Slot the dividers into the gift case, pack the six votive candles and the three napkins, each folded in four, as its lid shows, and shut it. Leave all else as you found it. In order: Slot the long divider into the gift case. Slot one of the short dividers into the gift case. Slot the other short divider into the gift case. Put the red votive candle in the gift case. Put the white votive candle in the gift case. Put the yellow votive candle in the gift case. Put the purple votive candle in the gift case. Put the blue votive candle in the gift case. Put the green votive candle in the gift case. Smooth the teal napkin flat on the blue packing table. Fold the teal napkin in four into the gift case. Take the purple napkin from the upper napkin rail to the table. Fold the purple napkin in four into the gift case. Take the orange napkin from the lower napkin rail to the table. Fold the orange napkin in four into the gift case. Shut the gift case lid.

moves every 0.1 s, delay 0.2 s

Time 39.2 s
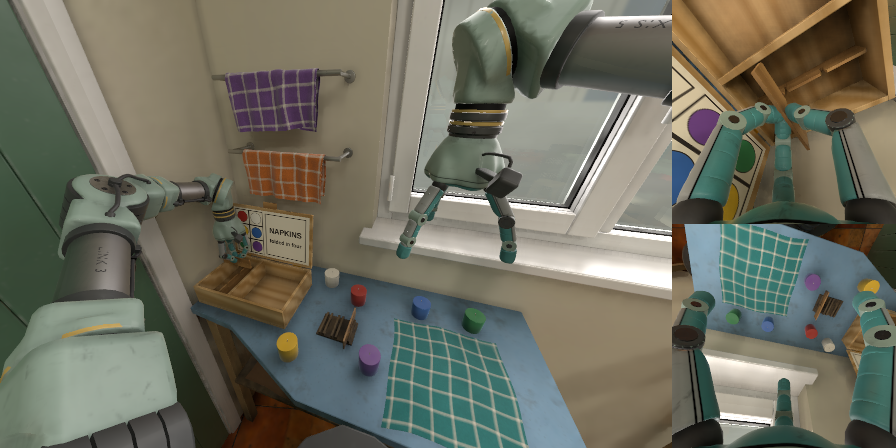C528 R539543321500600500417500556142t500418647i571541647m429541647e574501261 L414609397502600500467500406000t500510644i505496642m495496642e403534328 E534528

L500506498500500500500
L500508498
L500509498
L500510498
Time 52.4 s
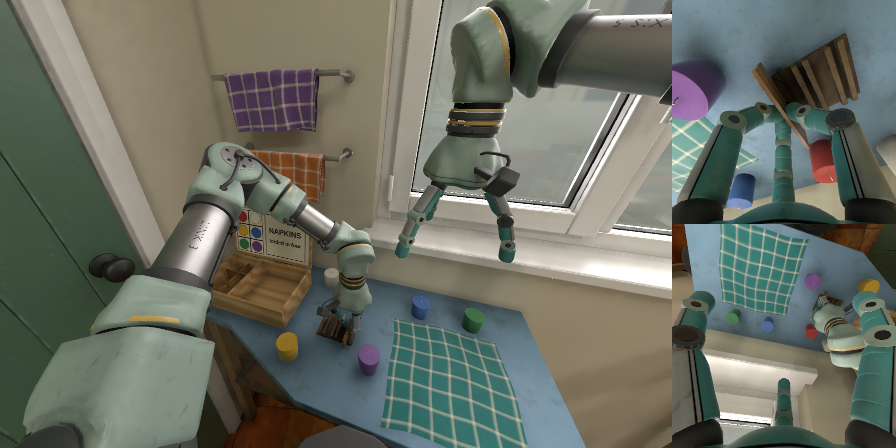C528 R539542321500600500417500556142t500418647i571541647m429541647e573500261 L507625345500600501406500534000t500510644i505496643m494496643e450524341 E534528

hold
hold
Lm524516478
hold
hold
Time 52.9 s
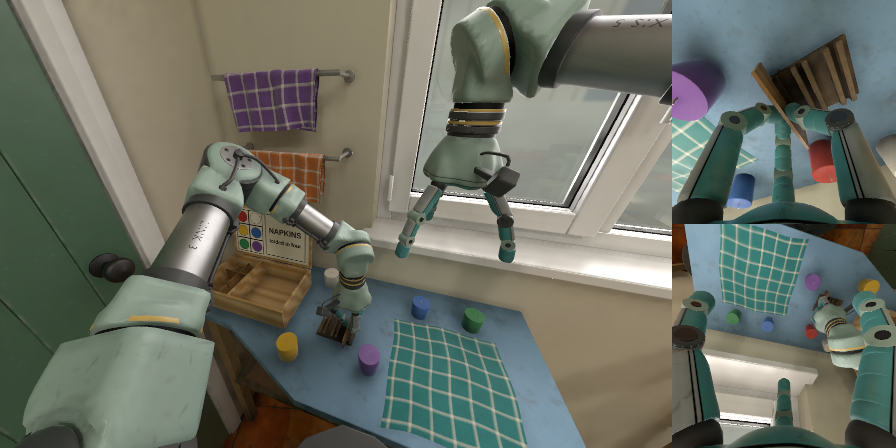C528 R539542321500600500417500556142t500418647i571541647m429541647e573500261 L506625345500600501406500534000t500510644i505496643m495495643e449524341 E534528

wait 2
L500498499
L500497499
L500495499
L500493498
L500491498
L500489498
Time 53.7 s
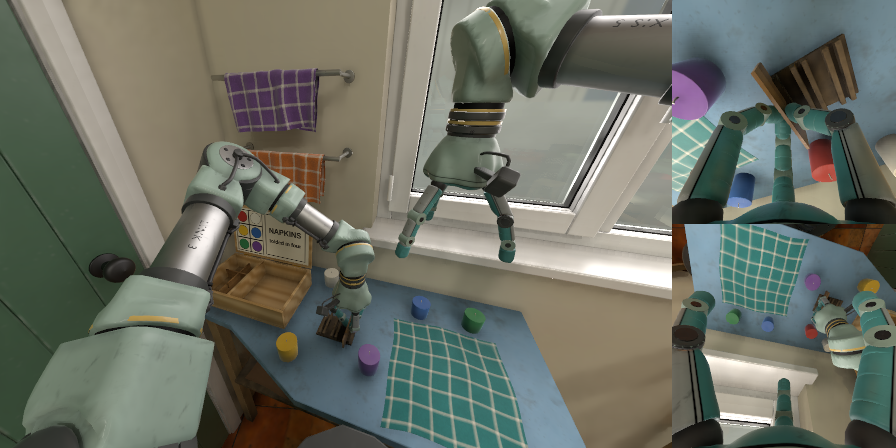C528 R539542321500600500417500556142t500418647i571541647m429541647e573500261 L506624345500600501406500534000t500510644i505496643m495496643e449524341 E534528

L500487499
L499484499500499500500
L498480500500498500500
L495474501500496500500
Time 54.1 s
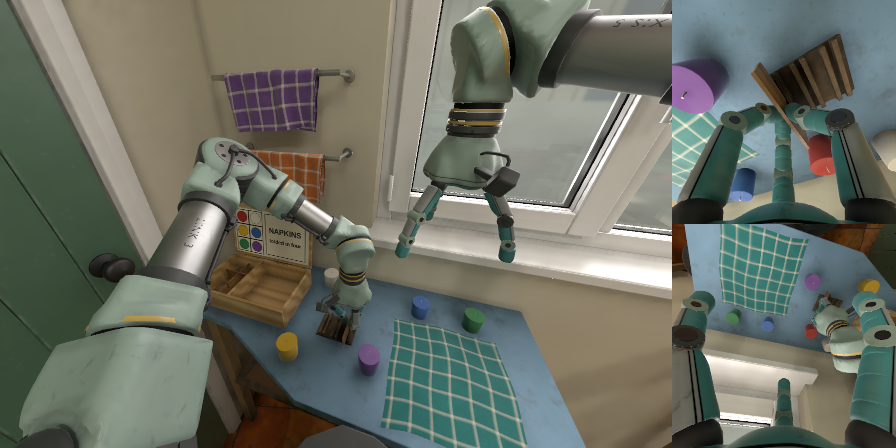C528 R539542321500600500417500556142t500418647i571541647m429541647e573500261 L506621345500600501406500534000t500510644i505496643m494496643e448522340 E534528

L492470502499495500500e485489494
L487467504499492500500e479489493
L480468507499489500500
L472473511500484500500
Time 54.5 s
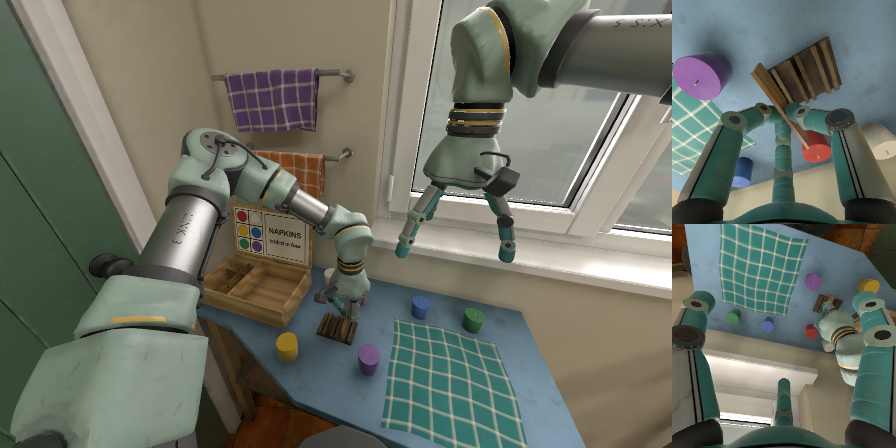C528 R539542321500600500417500556142t500418647i571541647m429541647e573501261 L505614346500600500405500530000t500510644i505496643m494496643e445519339 E534528

L464480513500481500500
L457488515500478500500
L451494517500477500500
L448497518500476501500
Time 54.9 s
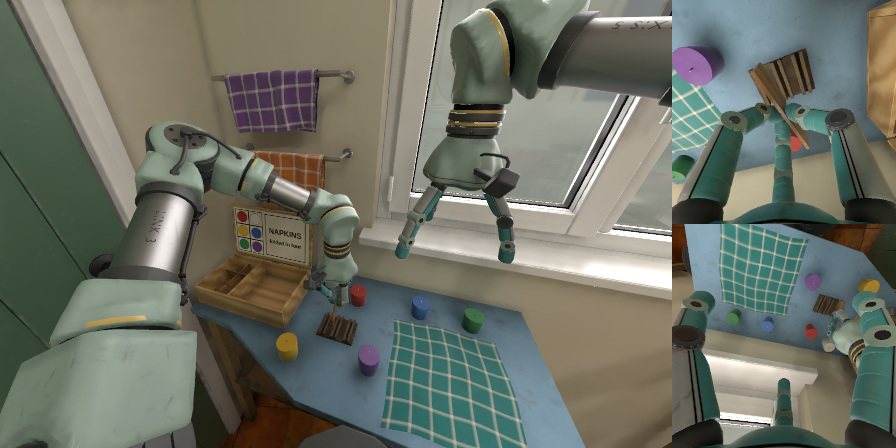C528 R539543321500600500417500556142t500418647i571541647m429541647e573501261 L494606350501600500401501511000t500510644i505496643m494496643e432516335 E534528

L447498519500475501500e456512488
L447498519500475501500
L447498519500474501500
L447498519500474500500
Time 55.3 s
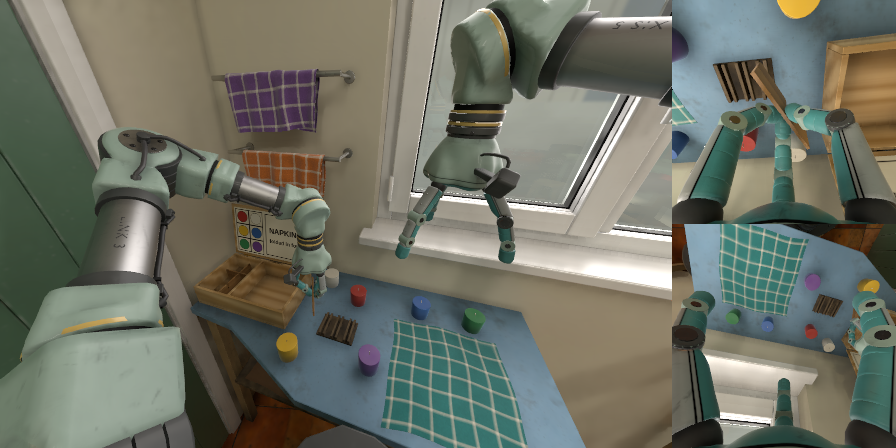C528 R539543321500600500417500556142t500418647i571541647m429541647e574501261 L478606357501600500401501485000t500510644i505496643m494496643e418518331 E534528

L447498519500475500500
L448498519500475500500
L448498519500475501500
L447498519500475501500
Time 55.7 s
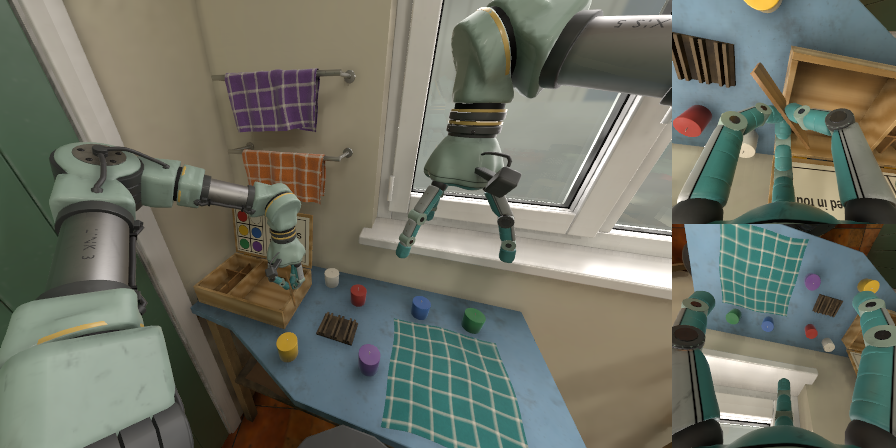C528 R539542321500600500417500556142t500418647i571541647m429541647e574501261 L462605363501600499409501458000t500510644i505496643m494496643e406523326 E534528

L447499519500474501500e474518487
L447499519500475501500
L447499519500475501500
L447498519500475501500
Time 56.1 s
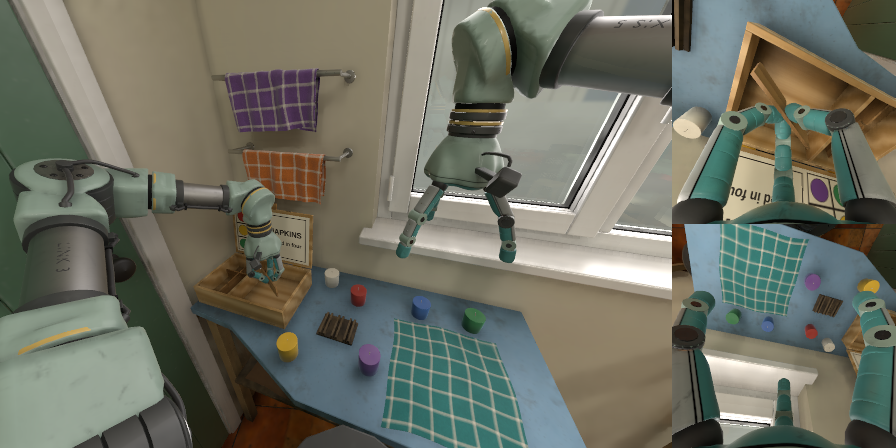C528 R539542321500600500417500556142t500418647i571541647m429541647e574501261 L446605370501600500424501435000t500510644i505496643m494496643e397528321 E534528

L447498519501475501500
L447498518501475501500
L449499518500476501500
L452500516500478501500
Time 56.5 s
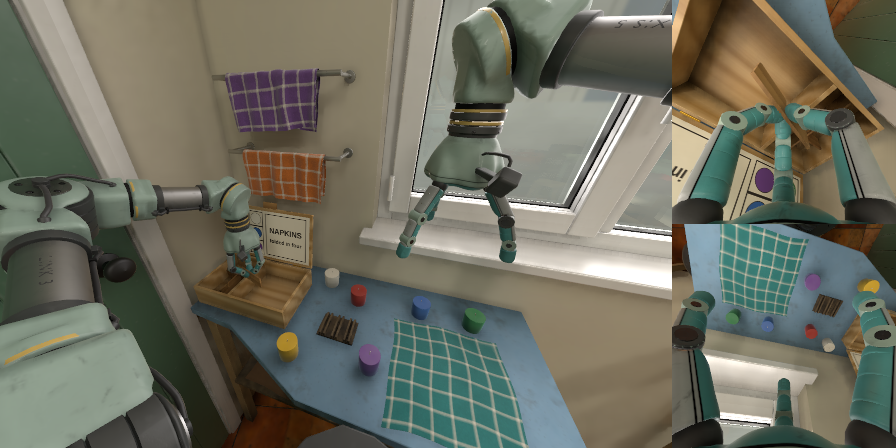C528 R539542321500600500417500556142t500418647i571541647m429541647e574501261 L431605375501600500441501419000t500510644i505496643m494496643e392531318 E534528

L456503515500482501500
L464505511500487501500
L471506508500491501500
L480505505
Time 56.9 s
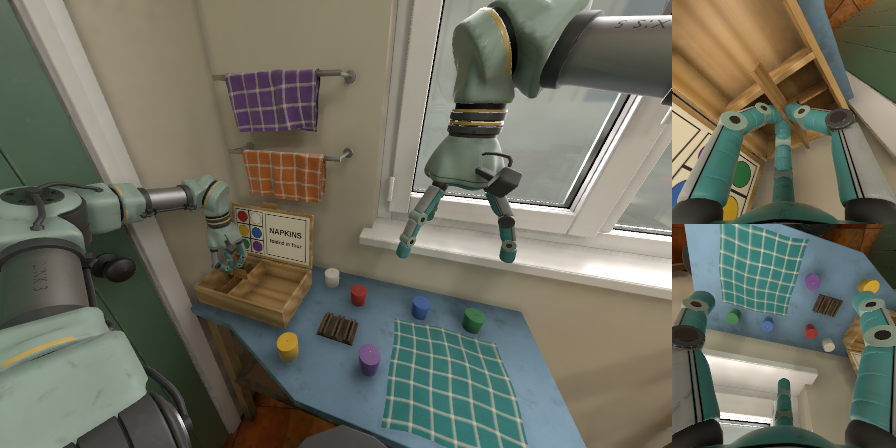C528 R540542321500600500417500556142t500418647i571541647m429541647e574501261 L417606381501600500461500408000t500510644i505496643m494496643e390534316 E534528

L487503503501497500500
L493501501501498500500
hold
hold
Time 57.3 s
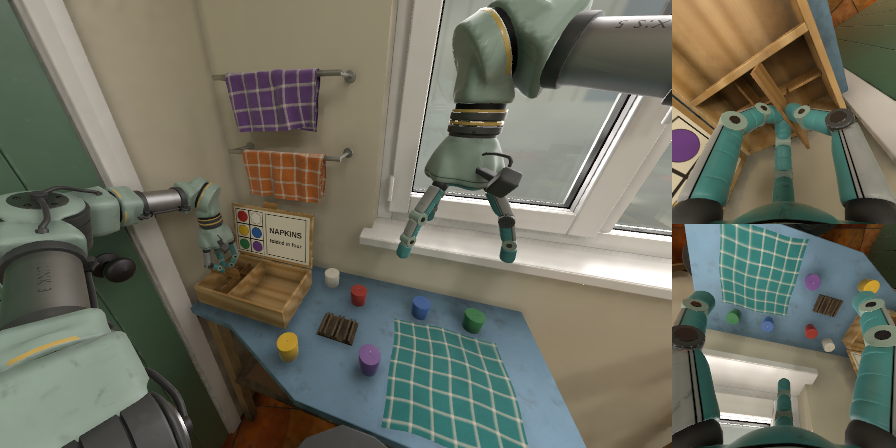C528 R540543321500600500417500556142t500418647i571541647m429541647e574501261 L410608384501600500467500406000t500510644i505496643m494496643e389537317 E534528

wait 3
L500498497
L500498496
hold
hold
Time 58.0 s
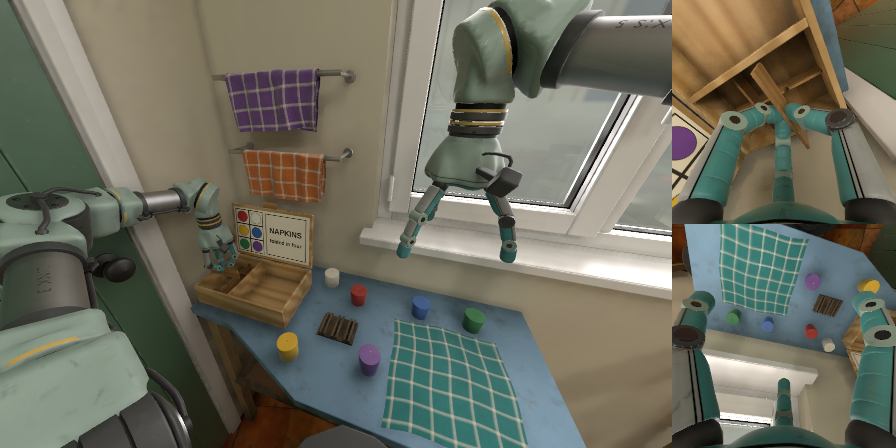C528 R540542321500600500417500556142t500418647i571541647m429541647e574501261 L410609384500600500467500405000t500510644i505496643m494496643e389537317 E534528

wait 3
L500499497
L500500497500501501500
L500501497
L500503497501501501500
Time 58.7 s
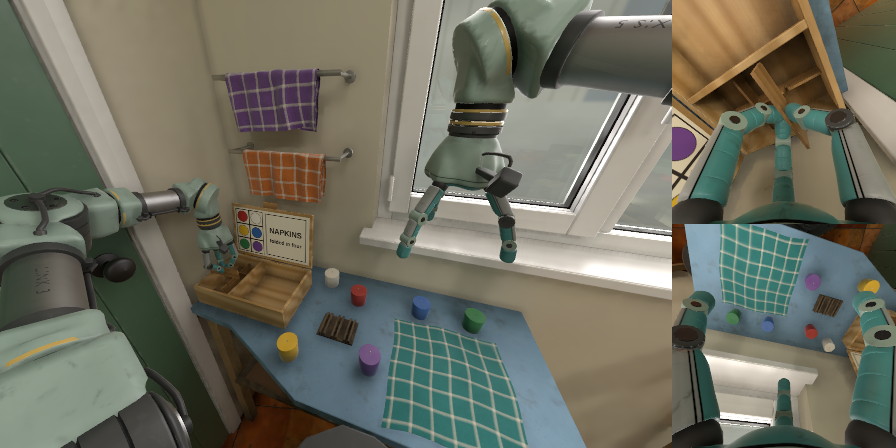C528 R540542321500600500417500556142t500418647i571541647m429541647e574501261 L410609383500600500467500405000t500510644i505496643m494496643e389537316 E534528

L500504498501501500500
L500506498
L500507498
L500509497
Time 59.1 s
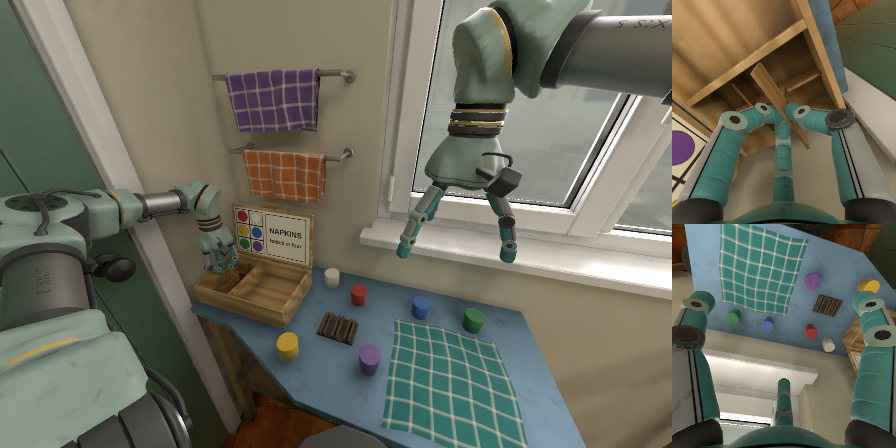C528 R540542321500600500417500556142t500418647i571541647m429541647e574501261 L410610383500600501466501406000t500510644i505496643m494496643e389538316 E534528

L500510497
L500511497
L500510498
L500509498
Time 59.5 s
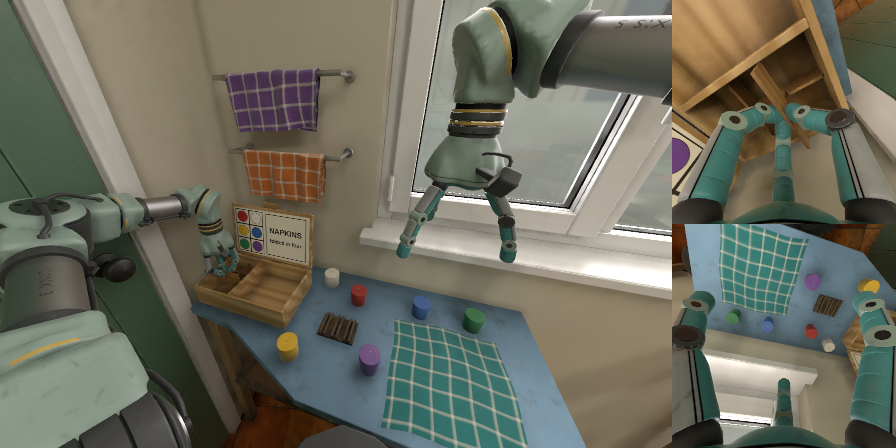C528 R540542321500600500417500556142t500418647i571541647m429541647e574501261 L410613383500600501466501406000t500510644i505496643m494496643e388540317 E534528

L500507498
L500506497
L500505497
L500505497
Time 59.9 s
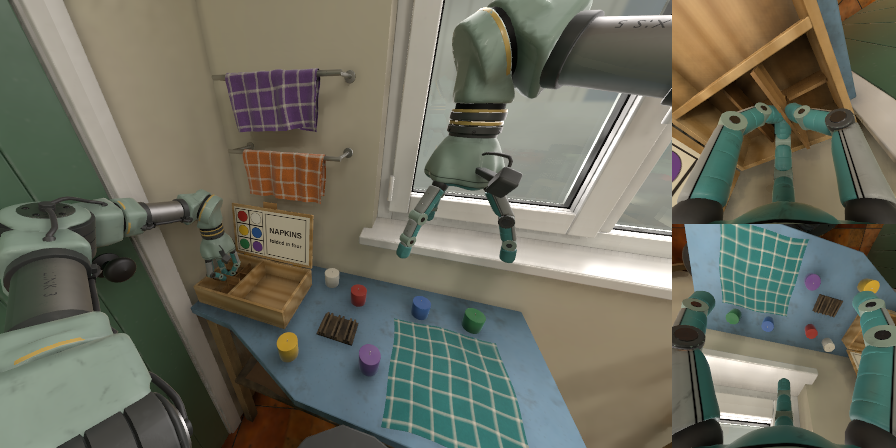C528 R540542321500600500417500556142t500418647i571541647m429541647e574501261 L410617383500600501466501406000t500510644i505496643m494496643e389541317 E534528

L500505498
L500505498
L500504498
L500503497
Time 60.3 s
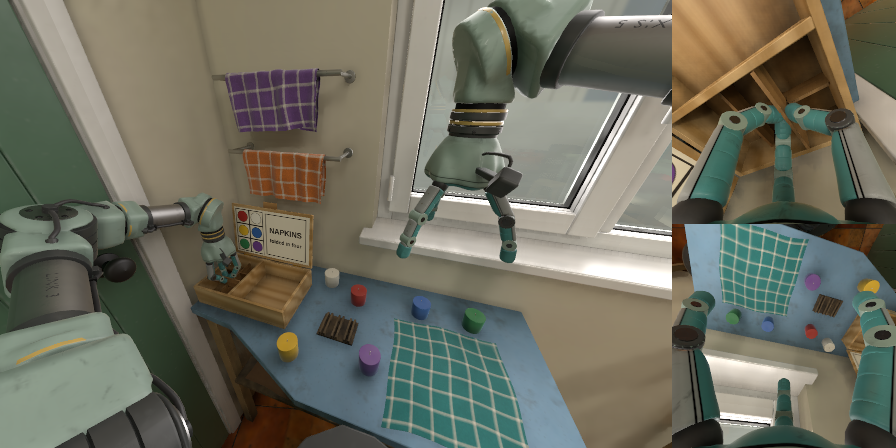C528 R540542321500600500417500556142t500418647i571541647m429541647e574501261 L410619383500600501466501406000t500510644i505496643m494496643e389542318 E534528

L500502497
hold
hold
hold
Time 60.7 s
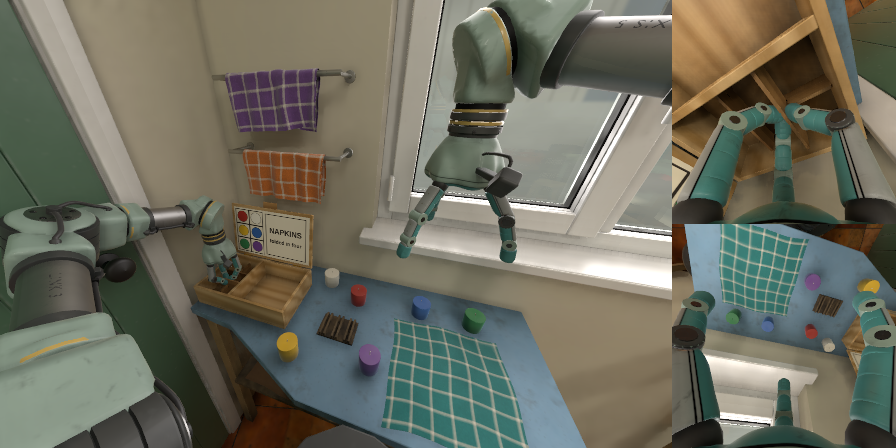C528 R540542321500600500417500556142t500418647i571541647m429541647e574501261 L410621383500600501466501406000t500510644i505496643m494496643e389542318 E534528

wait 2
L500498498
hold
Lt500479487i477515480m523514481
Lt500482489i481513484m519512485
Lt500487493i486510490m514509490
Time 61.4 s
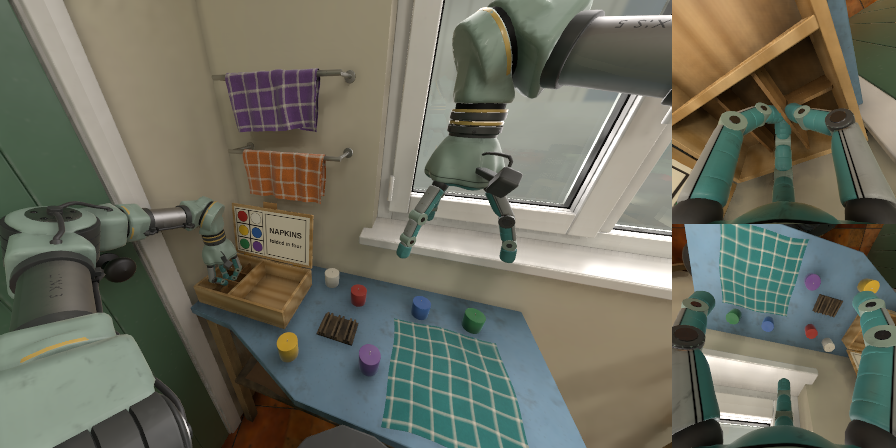C528 R540542321500600500417500556142t500418647i571541647m429541647e574501261 L410621383500600501466501406000t500510644i505496643m494496643e389543318 E534528

Lt500495498i495503497m505503497
Lt500501500i501500500m499500500
Lt500502500i501499500m499499500
Lt500501499
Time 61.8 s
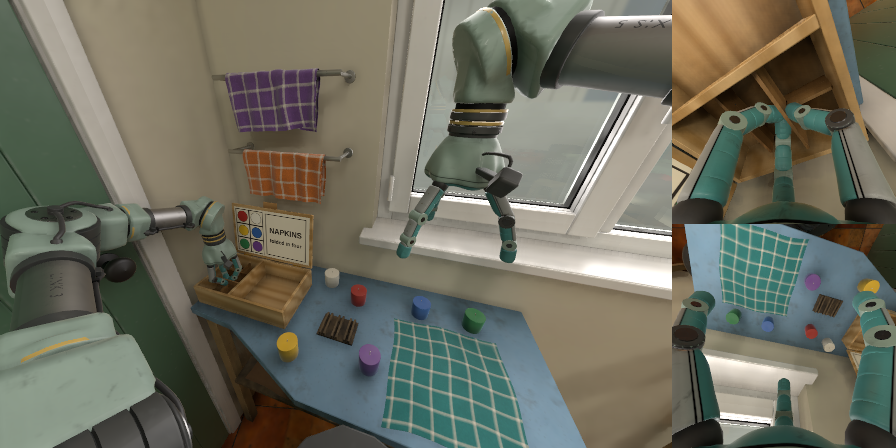C528 R540542321500600500417500556142t500418647i571541647m429541647e574501261 L410621384500600501466501406001t500510645i505495643m494495643e389542318 E534528

hold
L500497497t500502499i502499499m498499499
hold
hold
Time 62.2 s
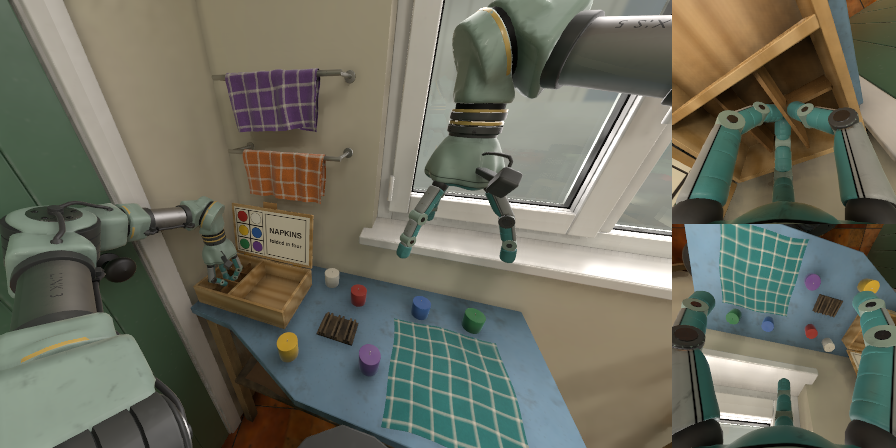C528 R540542321500600500417500556142t500418647i571541647m429541647e574501261 L410621384500600501466501406005t500513645i507494644m492494644e389542318 E534528

Lt500501501i504499502m497499502
Lt500505502i507497503m494497503
Lt500505502i508497503m493497503
L500497498t500504501
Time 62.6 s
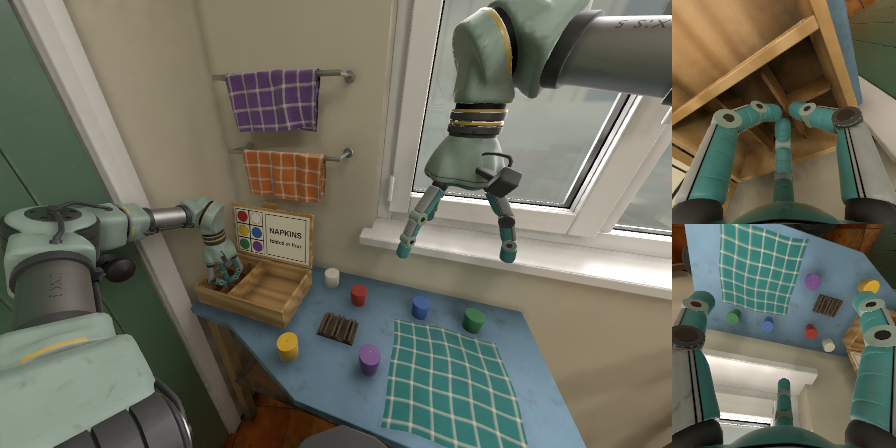C528 R540542321500600500417500556142t500418647i571541647m429541647e574501261 L410621383500600501466501406011t500515645i510493644m489493644e389542318 E534528

Lt500503501i504498501m496499501
Lt500503501i503498501m497499501
hold
hold
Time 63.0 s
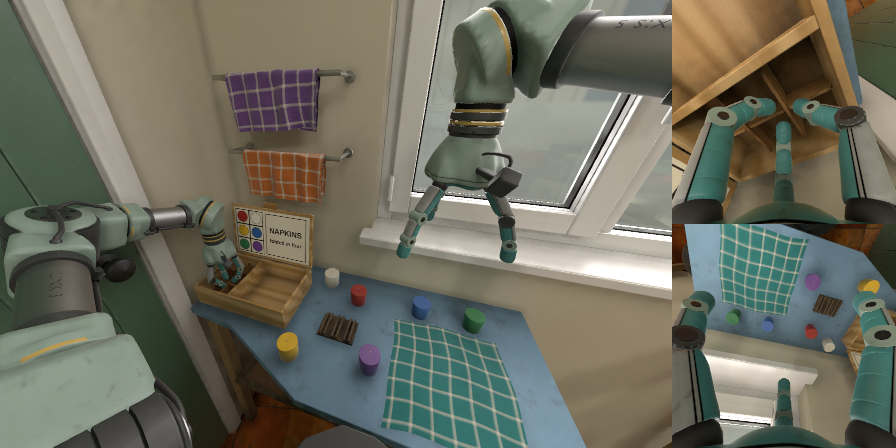C528 R540542321500600500417500556142t500418647i571541647m429541647e574501261 L410621384500600501466501406024t500520646i517490646m483490646e389542318 E534528

Lt500501500i501500500m499499500
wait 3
L500495497e500503501
L500491497
L501484497
L502478497t500502500i502499500m498499500
L508474496501502501500
